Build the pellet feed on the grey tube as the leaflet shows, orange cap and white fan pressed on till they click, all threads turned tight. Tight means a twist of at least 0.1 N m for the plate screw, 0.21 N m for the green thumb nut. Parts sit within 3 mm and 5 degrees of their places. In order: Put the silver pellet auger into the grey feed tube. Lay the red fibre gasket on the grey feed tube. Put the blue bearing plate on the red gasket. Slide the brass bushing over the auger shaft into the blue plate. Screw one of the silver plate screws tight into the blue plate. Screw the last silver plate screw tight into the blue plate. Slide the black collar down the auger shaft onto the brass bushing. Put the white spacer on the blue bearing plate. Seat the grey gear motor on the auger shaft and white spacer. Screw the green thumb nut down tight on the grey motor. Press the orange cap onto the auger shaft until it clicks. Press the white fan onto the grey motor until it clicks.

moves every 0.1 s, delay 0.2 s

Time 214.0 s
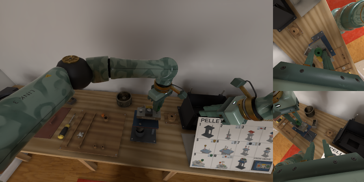C542 R569591317460577550578500563027e638549234 L525603332500600500422500437027e456541312

hold
hold
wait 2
L501503500
L502506501
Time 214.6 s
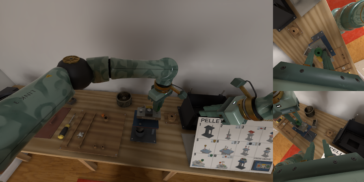C542 R569591317460577550578500563027e638549234 L525603332500600500422500437027e457541312

L502508501
L501508500
L500507499
L500509499
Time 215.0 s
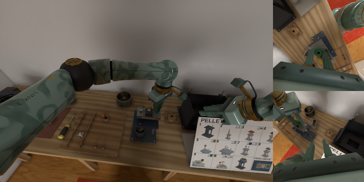C542 R569591317460577550578500563027e638549234 L526606333500600500422500437027e457542312

hold
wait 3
L500505499
L500501499
L500497499
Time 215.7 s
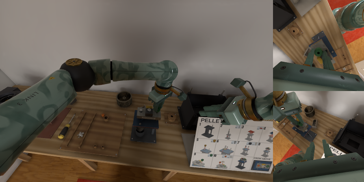C542 R569591317460577550578500563027e638549234 L526606333500600501422501437027e458543312

L500493499
hold
hold
hold
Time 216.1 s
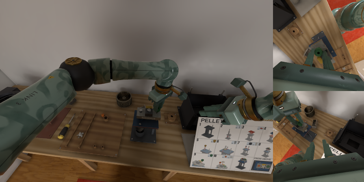C542 R569591317460577550578500563027e638549234 L526604333500600500422500437027e457541312

hold
hold
hold
L500502500
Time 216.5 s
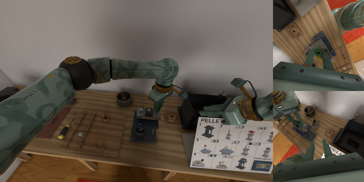C542 R569591317460577550578500563027e638549234 L526604333500600500422500437027e457541312

L500505500
L500507500
L500507500
L499507499
L499505500
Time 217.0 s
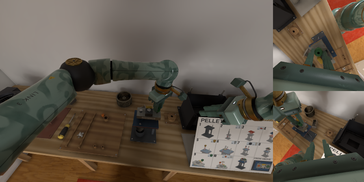C542 R569591317460577550578500563027e638549234 L526606333500600500422500437027e458542312

L499503499
hold
hold
hold
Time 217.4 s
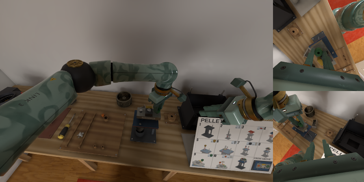C542 R569591317460577550578500563027e638549234 L526607333500600501422501437027e458543312

hold
L499502499499504500500
L499502499499524500500
L499502499499546500500
L499502499499558500500
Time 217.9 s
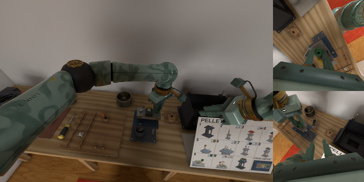C542 R569591317460577550578500563027e638549234 L526607333500600500419500442027e458544312

L499502499499560500500
L499502499499560500500
L499501499499560501500e502518497
L499501499499560501500
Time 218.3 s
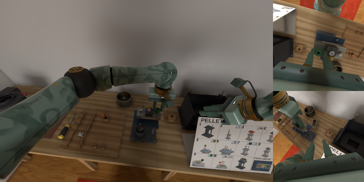C542 R569591317460577550578500563027e638549234 L526607333500600500402500520027e457549312

L499501499499560500500
L499501499499560500500
L499501499499560501500
L499500499499560500500
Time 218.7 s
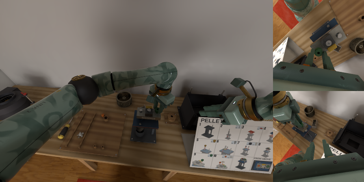C542 R569591317460577550578500563027e638549234 L526608333500600500454500589027e457555311

L500500499499560500500
L500500499499560500500
L500500500499560500500
L500500500499559501500
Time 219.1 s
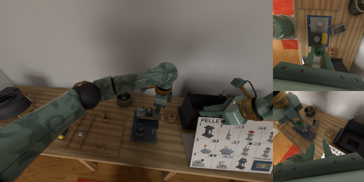C542 R569591317460577550578500563027e638549234 L526608333500600501539499592027e458560309

L500499500499559501500e505513494
L500499500499560501500
L500499500499559501500
L500499500500559500500
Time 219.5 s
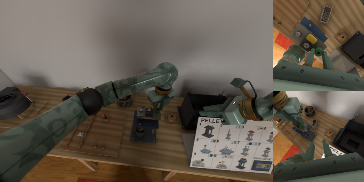C542 R569591317460577550578500563027e638549234 L526608333500600501596500529027e460565307

L500499500500560500500
L500498500500560500500
L501498500500559500500
L501498500500559500500
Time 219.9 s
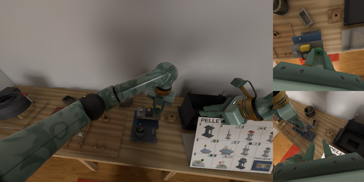C542 R569591317460577550578500563027e638549234 L526608333500600500583500444027e461569305

L501498500500556500500e503502498
L501498500500535500500
hold
L501498500500502500500
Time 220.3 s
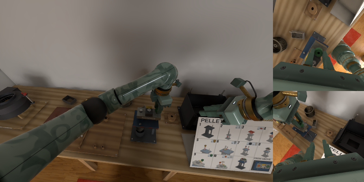C542 R569591317460577550578500563027e638549234 L526608333500600500517500401027e463572304

hold
hold
L501498500500499500510
L501498500500499500506
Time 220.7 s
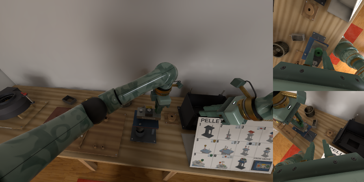C542 R569591317460577550578500563027e638549234 L526608333500600500512500401027e463572304

hold
hold
L499499499500496500500
L499499499500476500500
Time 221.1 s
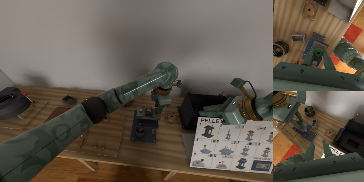C542 R569591317460577550578500563027e637549234 L526608333500600500512500401033e463572304

L500499500500454500500
L499499500501444500500
L499499500501442500500e495492505
L499499499500442499500
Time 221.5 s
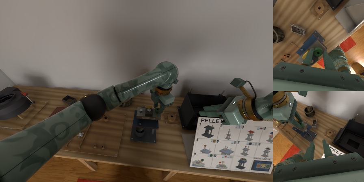C542 R569591317460577550578500563027e638549234 L526607333500600500554500416033e462570305

L500499499500442500500
L500499500501442500500
L499500500501442500500
L499500500500442500500
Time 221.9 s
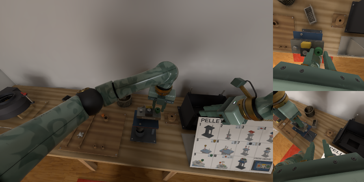C542 R569591317460577550578500563027e638549234 L526607333499600501599501487033e460565307

L500499499500442500500e500490503
L500499499500442500500
L499500499500442500500
L499499500501442500500
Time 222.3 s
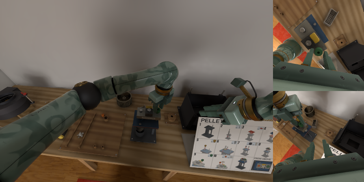C542 R569591317460577550578500563027e638549234 L526607333499600500575500567033e459560309

L499499500501442500500
L500499500500442500500
L500500499500441500500
L500500499501442500500e498491501
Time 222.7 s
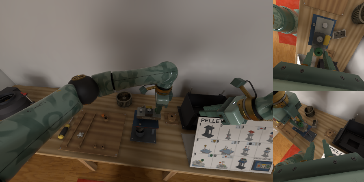C542 R569591317460577550578500563027e638549234 L526607333499600500498500600033e458555311

L499499500501442500500
L499499500500442500500
L499500500500442500500
L500500499501442500500
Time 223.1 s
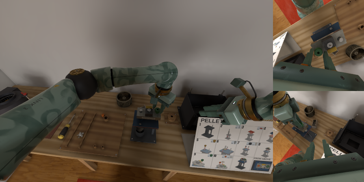C542 R569591317460577550578500563027e638549234 L526607333499600500423499563033e458550311

L500500499501442500500
L500500499501441500500
L499501500501445500500
L499500500500466499500
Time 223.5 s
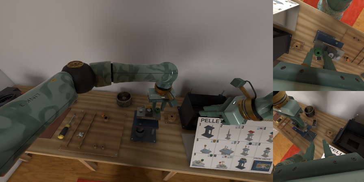C542 R569591317460577550578500563027e638549234 L526607333500600500401500483033e458544312

L500500500500488499500
hold
hold
L500499499500500500486
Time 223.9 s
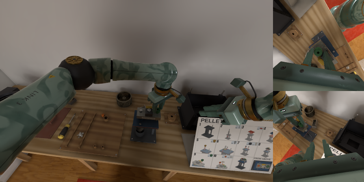C542 R569591317460577550578500563027e638549234 L526608333500600500417500444033e458541312

hold
hold
hold
L499499499500505500500
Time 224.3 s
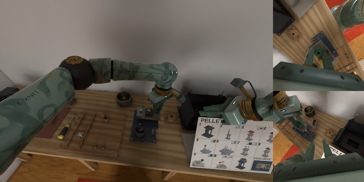C542 R569591317460577550578500563027e637549233 L526608333500600500417500444027e458541312

L499499499500525500500
L499499499499547500500
L499499499499557500500
L499499499499559500500
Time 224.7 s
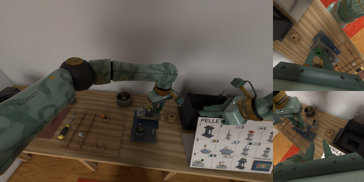C542 R569591317460577550578500563027e637549234 L526608333500600500406500466027e458542312

L499499499499559500500
L499499499499560500500
L499499499500560500500
L499499499500560500500
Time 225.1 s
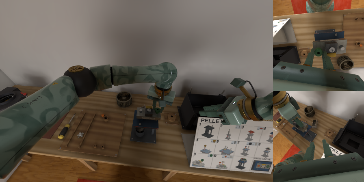C542 R569591317460577550578500563027e637549234 L526608333500600500413500550027e457548312

L499499499499559500500
L499499499499559500500
L499499499499559500500
L499499499499560500500
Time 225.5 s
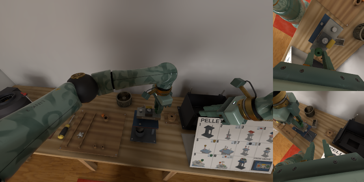C542 R569591317460577550578500563027e637549234 L526608333500600500483500599027e457553311

L499499499499560500500
L499499499499559501500
L499499500499559501500e503514495
L500499500499560501500
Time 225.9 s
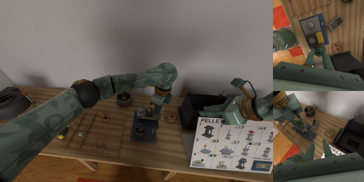C542 R569591317460577550578500563027e637549234 L526608333500600501565499576027e458559310

L500499500499560500500
L500499500500559500500
L500498500500559500500
L500498500500559500500
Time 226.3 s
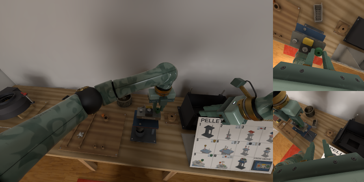C542 R569591317460577550578500563027e638549234 L526608333500600500600500498027e459564308

L500498500500560500500
L500498500500559500500e506511494
L500498500500559500500
L500498500500555500500
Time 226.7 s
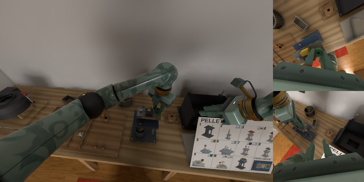C542 R569591317460577550578500563027e638549234 L526608333500600500562500422027e460568306

L500498500500535500500
L500498500500513500500
hold
hold
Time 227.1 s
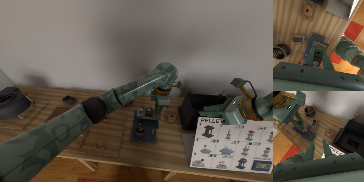C542 R569591317460577550578500563027e638549234 L526608333500600500504500400027e462572304

L500498500500500500510
L500498500500500500506
L500499499500495500500
L500500499500475500500
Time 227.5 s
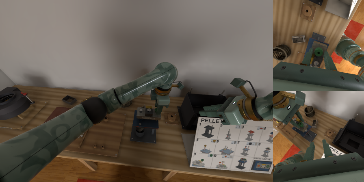C542 R569591317460577550578500563027e638549234 L526608333500600501503501400037e462572304

L500499499500453500500
L500498499500443500500e496491505
L499499500500441500500
L499499500501440500500
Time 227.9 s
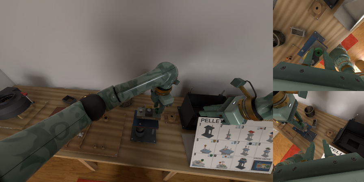C542 R569591317460577550578500563027e638549234 L526608333500600500547501412033e462570305

L499499500501440500500
L500499499500441500500
L500499499500441500500e498491503
L500500500501440500500
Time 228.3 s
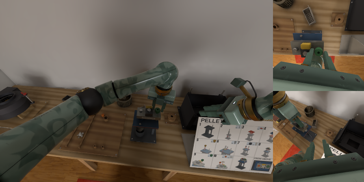C542 R569591317460577550578500563027e638549234 L526607333500600501598501480033e460565307

L499500500501440500500
L499499499500441500500
L500499499500441500500
L500499500501441500500
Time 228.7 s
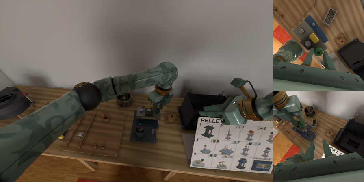C542 R569591317460577550578500563027e638549234 L526607333499600501577500563033e459561309

L499500500501440500500
L499499500500440500500
L499499499500441500500
L500499499501441500500e498491501
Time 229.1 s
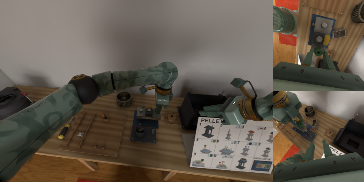C542 R569591317460577550578500563027e638549234 L526607333499600500500500600033e458555311

L500500499501441500500
L500500500500440500500
L499499500500440500500
L499499499501440500500
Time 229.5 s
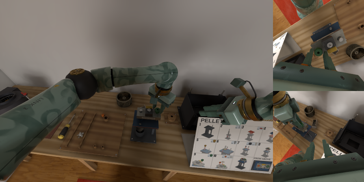C542 R569591317460577550578500563027e638549234 L526607333499600500424499564033e458550311

L499500499501441500500
L500501499501441500500
L500501500501445500500
L500500500500465499500
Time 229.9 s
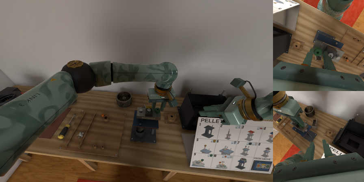C542 R569591317460577550578500563027e638549234 L526607333500600500402500481033e458544312

L500499500500487499500
L499499500500498500500
hold
hold
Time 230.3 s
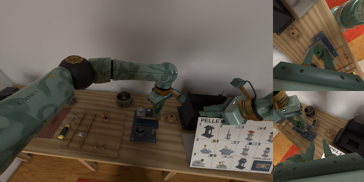C542 R569591317460577550578500563027e638549234 L526608333500600500418500443033e458540312

hold
L500500499
hold
hold
L500500500
hold
L500500500500500500486
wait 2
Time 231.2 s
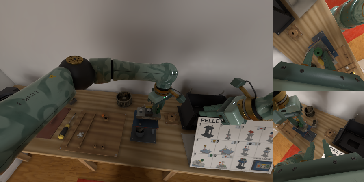C542 R569591317460577550578500563027e638549234 L526608333500600500418500443031e458540312

hold
L499499499500504500500
L499499499500525500500
L499499499499547500500
L499499499499557500500
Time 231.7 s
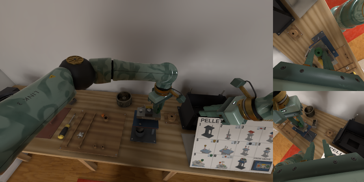C542 R569591317460577550578500563027e637549234 L526608333500600500417500445027e458541312

L499499499499559500500
L499499499499560500500
L499499499499560500500
L499499499499559500500
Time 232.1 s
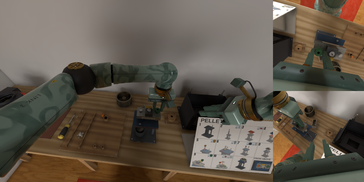C542 R569591317460577550578500563027e637549234 L526608333500600500402500517027e457546312

L499499499499559500500
L499499499499560500500
L499499499499559500500
L499499499499560500500
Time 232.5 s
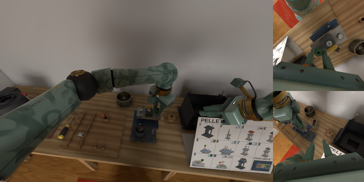C542 R569591317460577550578500563027e637549234 L526608333499600500451499587027e458552311

L499499499499559500500
L499499499499559500500
L499499500499559501500
L499499500499560501500
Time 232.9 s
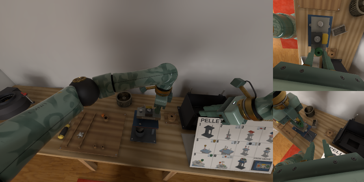C542 R569591317460577550578500563027e637549234 L526608333500600501536499593027e458557310

L499499500499559501500
L499499500499559501500e504513495
L500499500499560501500
L500499500500560500500
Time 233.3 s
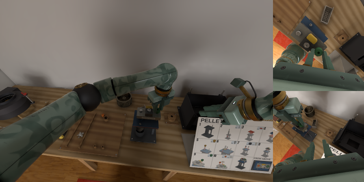C542 R569591317460577550578500563027e638549234 L526608333500600501595500533027e458562309

L500499500500559500500
L500499500500559500500
L500499500500559500500
L501498500500560500500
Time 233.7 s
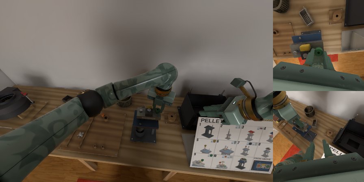C542 R569591317460577550578500563027e638549234 L526608333500600500585500448027e460567307

L501498500500556500500e506510494
L501498500500535500500
L501498500500513500500
hold
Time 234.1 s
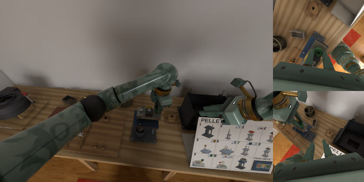C542 R569591317460577550578500563027e638549234 L526608333500600501516501401027e462571304

hold
L501498500500499499510
L501498500500499499506
hold
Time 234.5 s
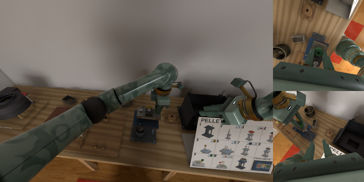C542 R569591317460577550578500563027e638549234 L526608333500600501504501400027e462572304

hold
L500500499500496500500
L500500499500476500500
L499499499500453500500
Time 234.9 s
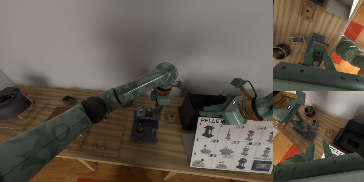C542 R569591317460577550578500563027e638549234 L526608333500600501505501400033e462572304

L499498500500443500500
L499498500500441500500
L500498499500441500500e497491504
L500499500501441500500
